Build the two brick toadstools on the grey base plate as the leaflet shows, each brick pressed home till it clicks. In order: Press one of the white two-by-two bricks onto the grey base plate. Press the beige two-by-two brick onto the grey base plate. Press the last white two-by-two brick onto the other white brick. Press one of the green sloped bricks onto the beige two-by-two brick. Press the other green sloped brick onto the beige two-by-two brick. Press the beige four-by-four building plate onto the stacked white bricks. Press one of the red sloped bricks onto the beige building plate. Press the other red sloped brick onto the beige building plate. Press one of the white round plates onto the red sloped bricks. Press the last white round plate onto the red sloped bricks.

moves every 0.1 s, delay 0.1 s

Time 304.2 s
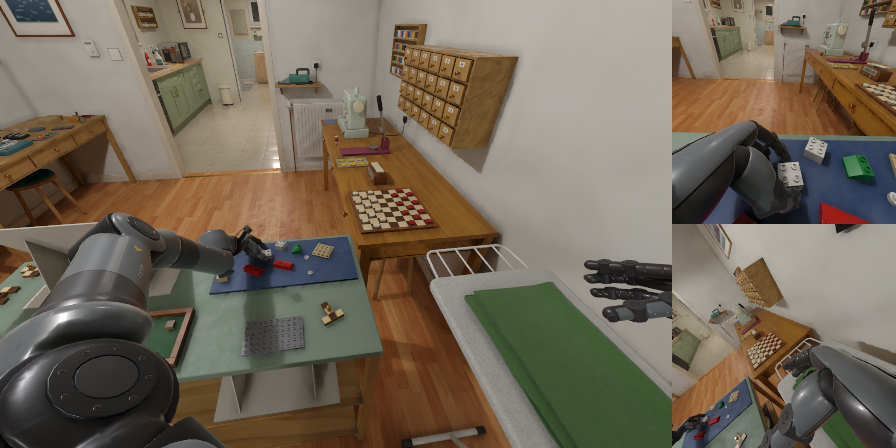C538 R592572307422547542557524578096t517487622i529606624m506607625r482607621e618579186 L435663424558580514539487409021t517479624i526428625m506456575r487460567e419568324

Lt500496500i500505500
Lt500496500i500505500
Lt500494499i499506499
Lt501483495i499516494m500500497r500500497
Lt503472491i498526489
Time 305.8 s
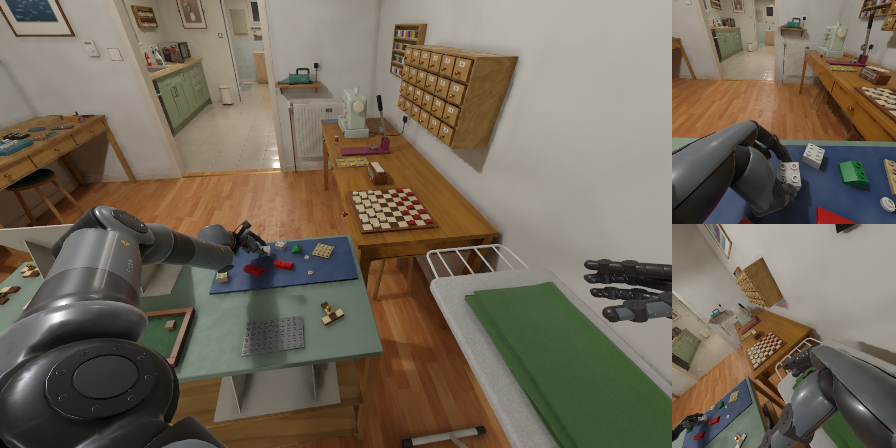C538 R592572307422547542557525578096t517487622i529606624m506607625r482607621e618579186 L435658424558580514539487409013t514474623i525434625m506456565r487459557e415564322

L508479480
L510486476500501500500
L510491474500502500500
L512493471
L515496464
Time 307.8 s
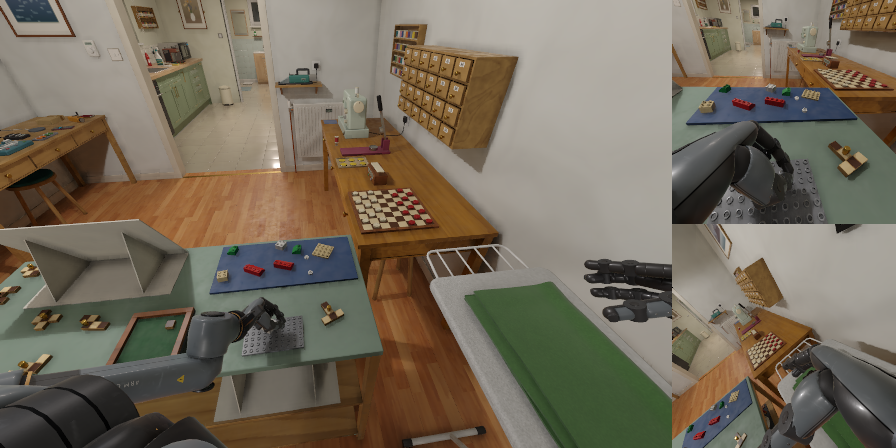C538 R592572307422547542557524578096t517487622i529606624m506607625r482607621e618579186 L463659351559580509531487406000t517459620i524449621m506456565r487458558e385578268

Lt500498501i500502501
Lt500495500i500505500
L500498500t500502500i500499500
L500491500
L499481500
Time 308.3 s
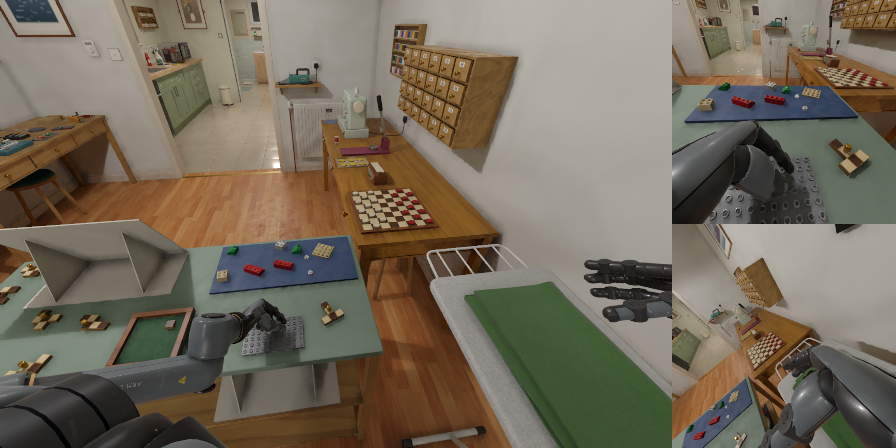C538 R592572307422547542557524578096t517487622i529606624m506607625r482607621e618579186 L463660351559580508531487406000t517461623i524445625m506456575r487460567e385578268

L497472499t500508500i501493500
L494467499t500512500i501488500
L490468498t500516500i502484500e494464497
L489472498t500515500i501485500
L490480499i501490500
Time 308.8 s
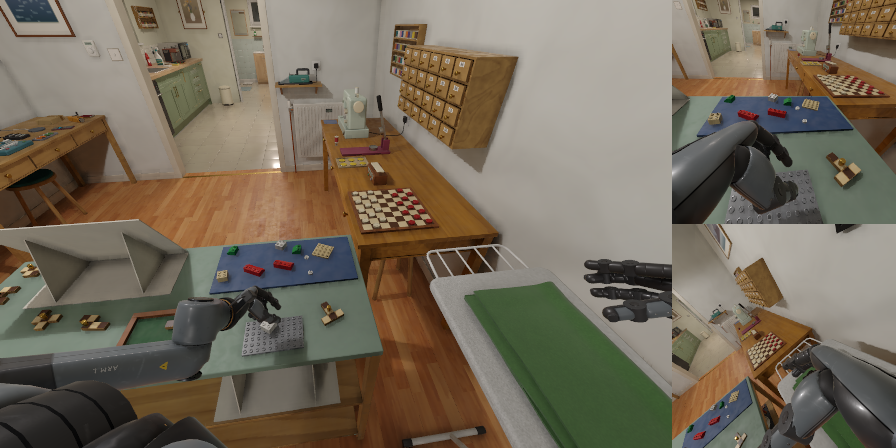C538 R592572307422547542557524578096t517487622i529606624m506607625r482607621e618579186 L460645350559580508531487406014t517475623i525432625m506456575r487460567e382563268

L492487499
L495493500e499498492
L499498500e500503497
hold
hold
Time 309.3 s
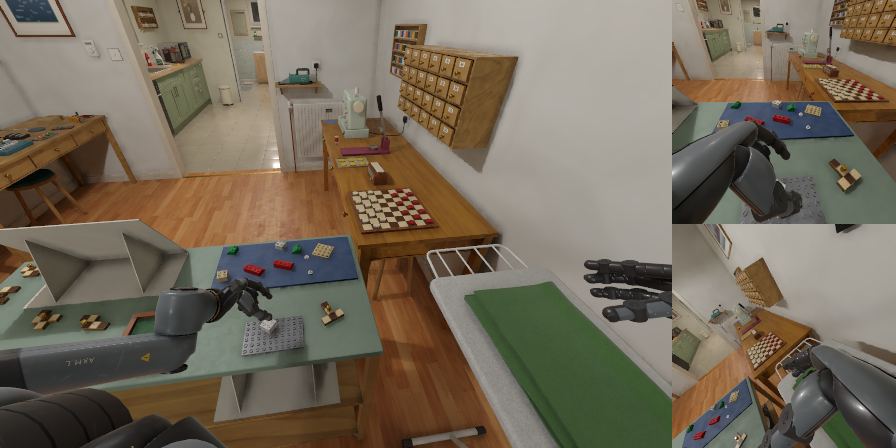C538 R592572307422547542557524578096t517487622i529606624m506607625r482607621e618579186 L457639350559580508531487406029t517485623i526423625m506456575r487460567e381557264

hold
L499500500
L498502501500503501500
L497504503500507501500
L495505505500511501500e500495508
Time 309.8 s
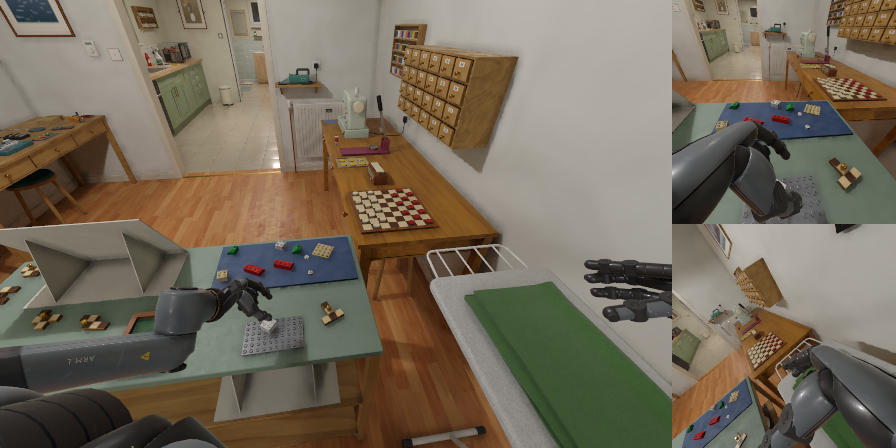C537 R592572308422547542557524578096t517487622i529606624m506607625r482607621e618579186 L457639350559581506528487405029t517485623i526423625m506456575r487460567e381557265

L493507507500513502500
L492508507501515503500
L492509507500516503500
L492510508500517502500
L493510508501517502500
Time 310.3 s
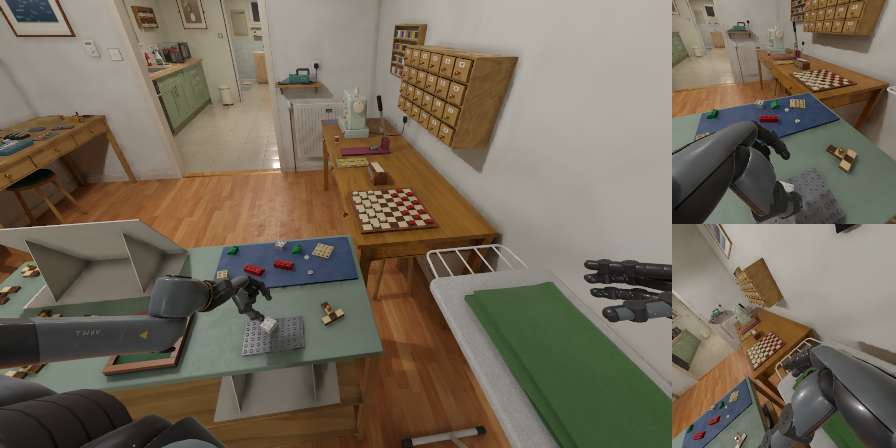C537 R592572307422547542557524578096t517487622i529606624m506607625r482607621e618579186 L453644353555583491502488401029t517485623i526423625m506456575r487460567e383551273

L493510507501516502500
L493510506501516503500
L494511506501514502500
L495512505501511502500
L497514503
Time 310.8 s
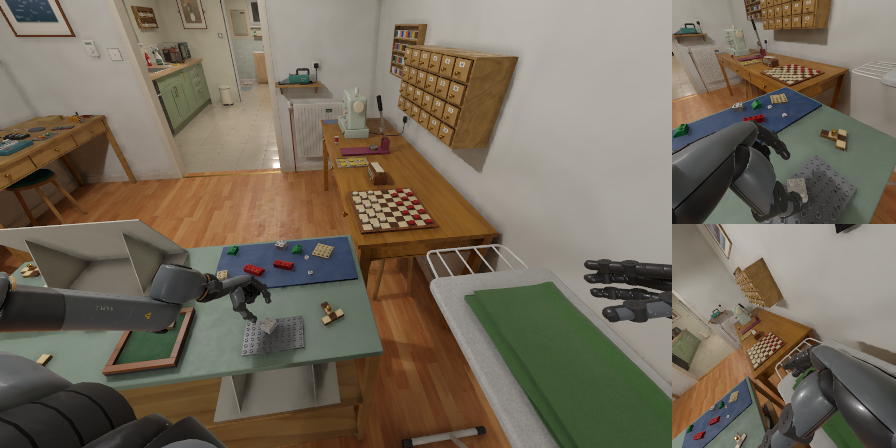C538 R592572307422547542557524578096t517487622i529606624m506607625r482607621e618579186 L449650356547585477473489404029t517485623i526423625m506456575r487460567e387548285

L499514501500501500500
L501509500
L501503500500500500500
hold
hold
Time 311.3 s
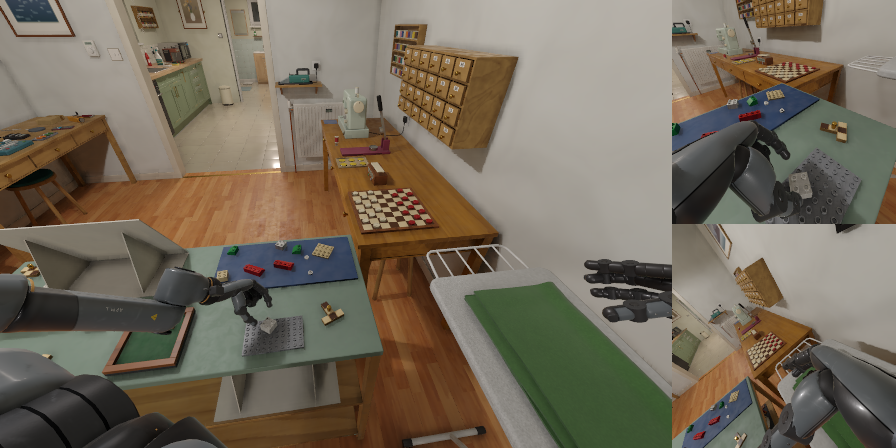C538 R592572307422547542557524578096t517487622i529606623m506607625r482607621e618579186 L449655357546586476470489405029t517485623i526423625m506456575r487460567e388552288

hold
hold
L504509497
L508519494
L509521495
L506518497
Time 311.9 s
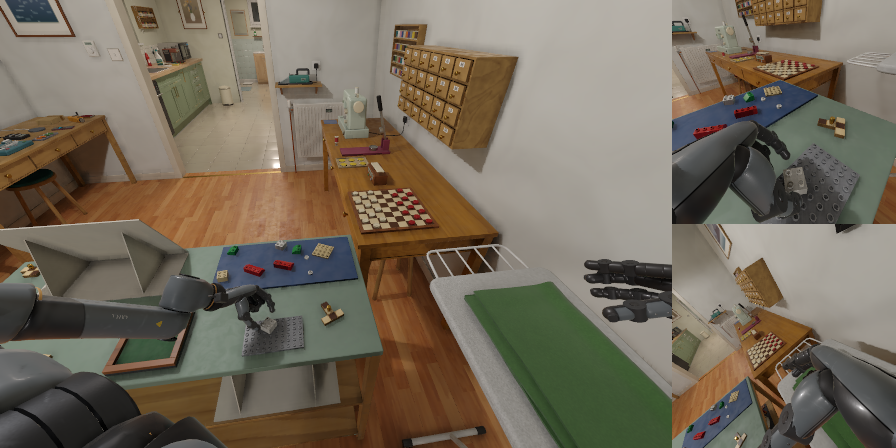C538 R592572307422547542557524578096t517487622i529606624m506607625r482607621e618579186 L451660355546586476471489405029t517485623i526423625m506456575r487460567e387556288

L503510498
L501503499
L500500500
Lt500497500i500503500
Lt500494500i499505500
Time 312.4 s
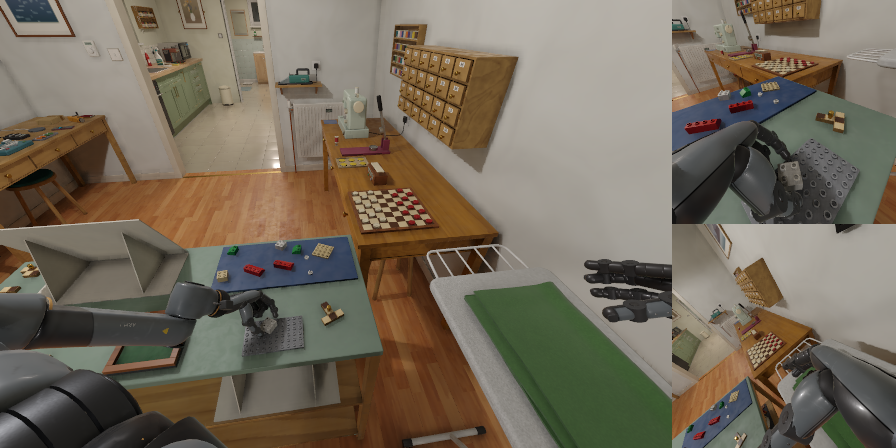C538 R592572307422547542557524578096t517487622i529606624m506607625r482607621e618579186 L452664355546586476471489405029t517485623i526423625m506456575r487460567e387561288

hold
Lt500496500i500505500
Lt500497500i499505500
Lt500497500i500505500
Lt500497500i500505500
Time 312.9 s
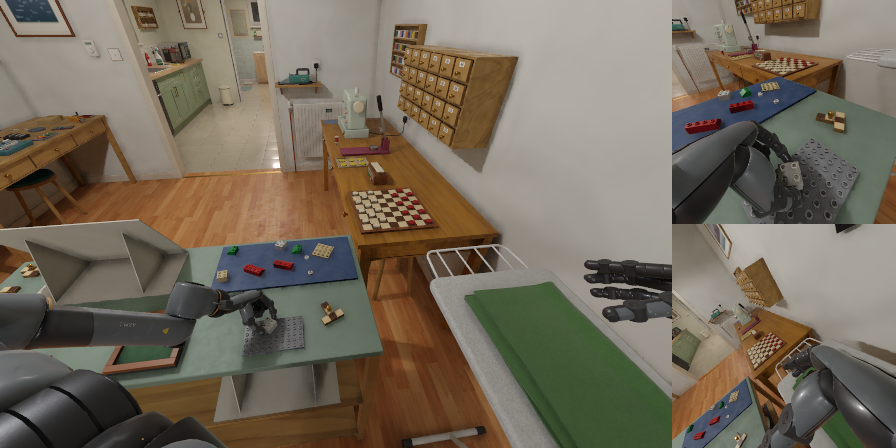C538 R592572307422547542557524578096t517487622i529606624m506607625r482607621e618579186 L452664355546586476471489405019t517478623i526430625m506456575r487460567e388561288

Lt500496500i500505500
Li499505499
Lt502484497i499516495m500500497r500500498
Lt503474491i498526489r500500497
Lt504470489i498528487m500500497
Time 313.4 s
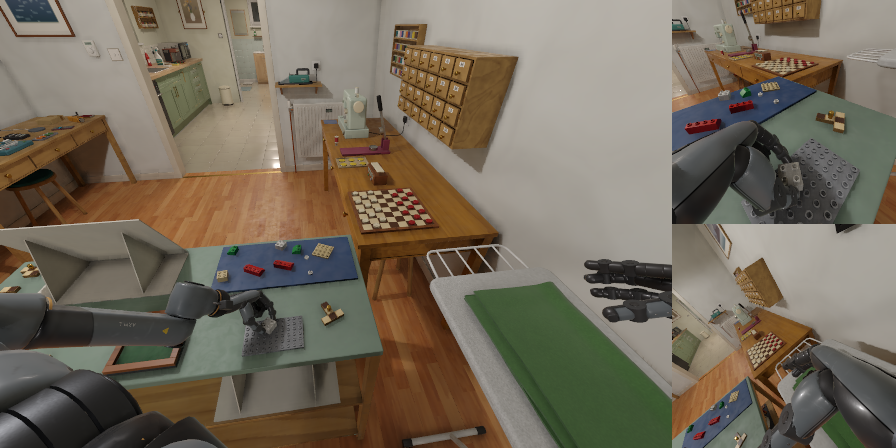C538 R592572307422547542557524578096t517487622i529606624m506607625r482607621e618579186 L452664355546586476471489405015t516476624i525434625m506456574r487460566e388561288

Lt504469489i497530487m500500497r500500497
Lm500500497r500500497
Lm500500497
Lt508470490m500500497r500500497
hold
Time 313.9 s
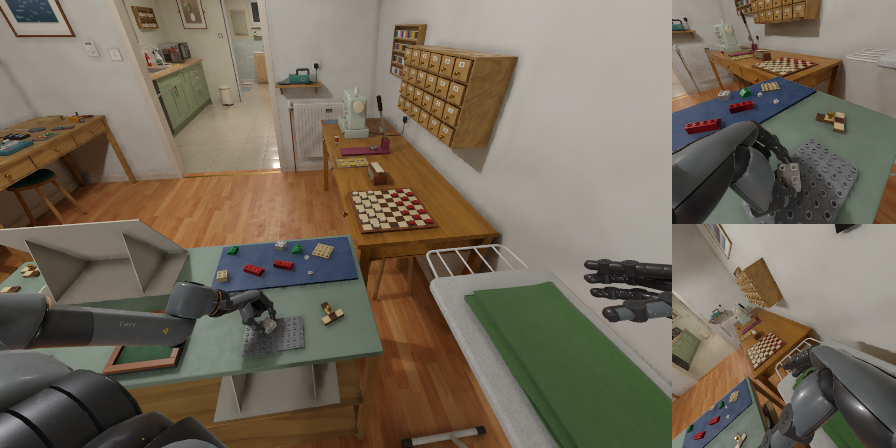C537 R592572308422547542557524578096t517487622i529606624m506607625r482607621e618579186 L452663355546586476471489405013t513475623i525435625m506456569r487460561e387561288

L500499500m500500497r500500497
L500490500
L500480500500499500500m500500497r500499498
L502475498500494500500
L504475497500489500500
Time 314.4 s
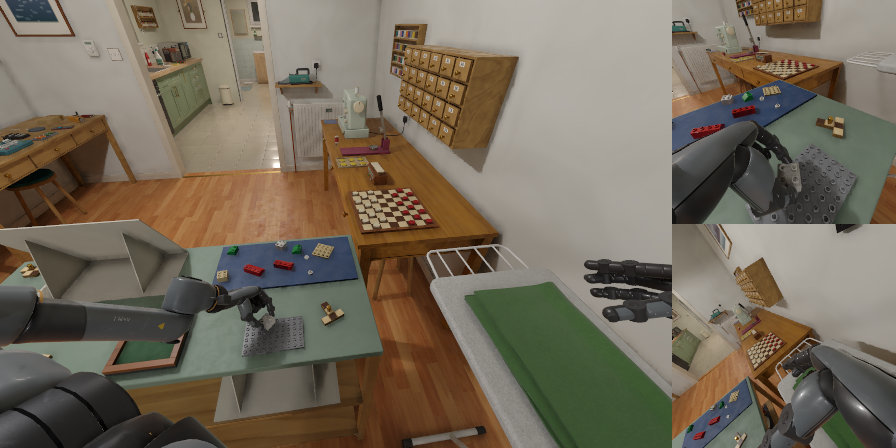C538 R592572307422547542557524578096t517487622i529606624m506607625r482607621e618579186 L452658355546586477472489404013t514475623i525435625m506456565r487459558e387557288

L507479496500485500500t508469489m500499499r500499499
L510482495500482500500
L514488494500482500500e493509481
L517495493500482500500e496519485
L517505493500481500500e498531487
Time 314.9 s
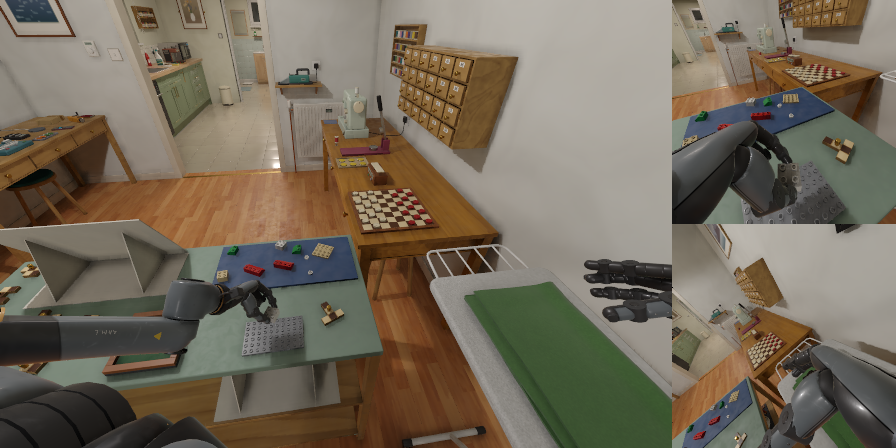C537 R592572308422547542557524578096t517487622i529606624m506607625r482607621e618579186 L458649353551586492502489401014t514475623i525435625m506455564r487458557e384555278

L514512494500482500500e501539488
L510516496500484500500
L506518497500487500500
L503519498500493500500
L501518499t509469489r500499500
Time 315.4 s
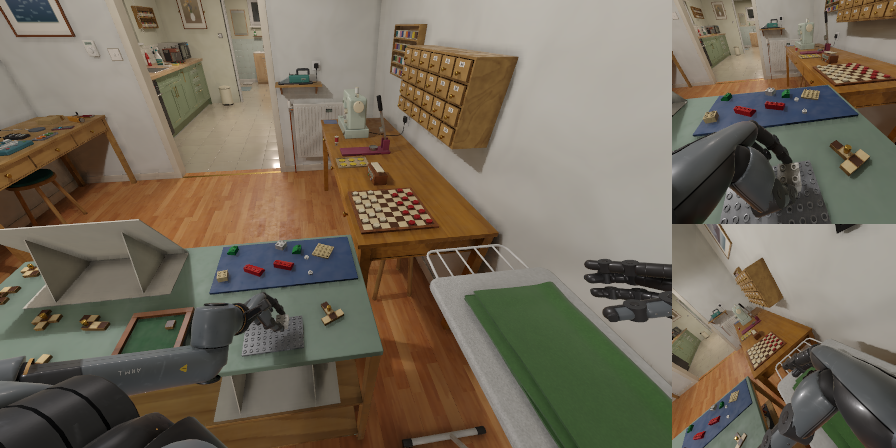C538 R592572307422547542557524578096t517487622i529606624m506607625r482607621e618579186 L463656351551586507531489406014t514475623i525435625m506455564r487458557e384574271

L500511500
hold
L499500500
hold
L500501500
